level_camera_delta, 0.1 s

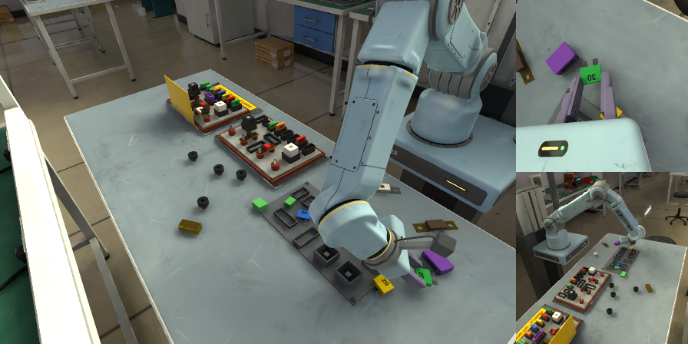R 241 497 280, 70 69 -17, -23 -1 -97, 28. Base. Camera 533, -4 65 76, 100 6 0

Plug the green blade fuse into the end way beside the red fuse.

R489480527504506513472 B500500500
